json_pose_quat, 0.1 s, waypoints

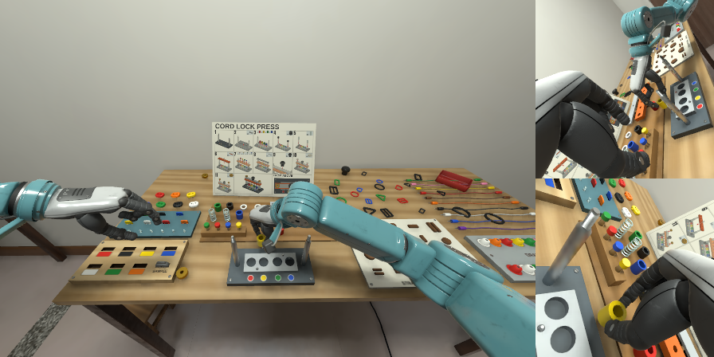R 514 14 69, 0 0 -100, 76 65 0, 8, tips 15 31 124, 15 65 125, 6 44 63. L 438 256 204, 15 -34 -93, -38 84 -37, 25, tips 15 -19 124, 15 -75 125, 6 -43 75. Base. Head 0 35. Camera 198 0 500, 81 0 -58, 0 -100 0
{"right": {"position": [0.514, 0.014, 0.069], "rotation": [0.000, 0.420, 0.908, 0.002], "gripper": 0.008, "thumb": [0.015, 0.031, 0.124], "index": [0.015, 0.065, 0.125], "middle": [0.006, 0.044, 0.063]}, "left": {"position": [0.438, 0.256, 0.204], "rotation": [0.040, -0.207, 0.960, -0.186], "gripper": 0.025, "thumb": [0.015, -0.019, 0.124], "index": [0.015, -0.075, 0.125], "middle": [0.006, -0.043, 0.075]}, "base": [0.000, 0.000, 0.000], "head": [-0.001, 0.619]}

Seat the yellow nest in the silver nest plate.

{"right": {"position": [0.467, 0.012, 0.061], "rotation": [-0.001, 0.490, 0.872, 0.003], "gripper": 0.000, "thumb": [0.016, 0.045, 0.120], "index": [0.017, 0.051, 0.121], "middle": [0.006, 0.045, 0.063]}, "left": {"position": [0.439, 0.256, 0.204], "rotation": [0.041, -0.202, 0.961, -0.182], "gripper": 0.024}, "head": [-0.002, 0.622]}
